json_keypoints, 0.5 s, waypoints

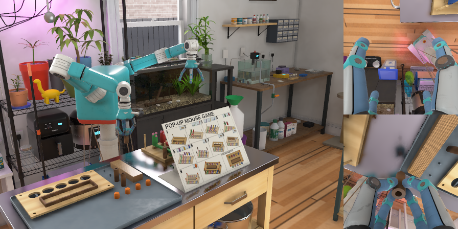R 252 -505 1082, -1 -1 -100, -89 -46 1, 15, tips 0 -16 122, 12 0 122, 0 13 122, -17 0 122. L 541 94 1226, 0 0 -100, 0 -100 0, 126, tips 0 73 123, 73 0 123, 0 -73 123, -73 0 123. Base. Camera 626 -1956 1625, -10 95 -29, 100 10 -2
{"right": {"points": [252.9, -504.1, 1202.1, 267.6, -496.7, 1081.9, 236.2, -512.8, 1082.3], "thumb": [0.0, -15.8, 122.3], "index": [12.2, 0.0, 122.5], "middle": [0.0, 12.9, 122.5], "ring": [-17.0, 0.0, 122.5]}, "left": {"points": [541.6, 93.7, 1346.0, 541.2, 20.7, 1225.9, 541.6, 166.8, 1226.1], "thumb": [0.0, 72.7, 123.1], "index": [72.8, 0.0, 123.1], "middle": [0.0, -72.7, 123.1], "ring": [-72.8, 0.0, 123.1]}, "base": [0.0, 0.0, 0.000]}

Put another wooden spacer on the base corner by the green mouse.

{"right": {"points": [310.4, -343.1, 1202.6, 317.6, -335.1, 1082.7, 303.7, -349.9, 1082.6], "thumb": [0.0, -3.7, 116.0], "index": [-4.8, -1.0, 112.5], "middle": [-1.0, -4.1, 112.5], "ring": [2.0, -1.0, 111.5]}, "left": {"points": [541.8, 93.5, 1346.0, 541.3, 20.6, 1225.9, 541.8, 166.7, 1226.0]}}
